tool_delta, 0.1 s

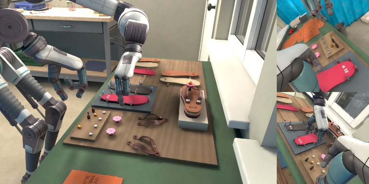R -211 328 607, 0 100 0, 95 0 32, 12, tips 22 35 153, 23 81 155, 8 55 93. L -54 415 756, 0 100 -1, 19 1 98, 46, tips 22 -12 153, 21 -104 154, 9 -54 92. Base. Camera 464, 0 47 88, 100 0 0

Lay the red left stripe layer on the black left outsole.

R500500500500500500501t500500500i500500500m500500500 L500500496500500500499t500500500i500500500m500500500 B500500500
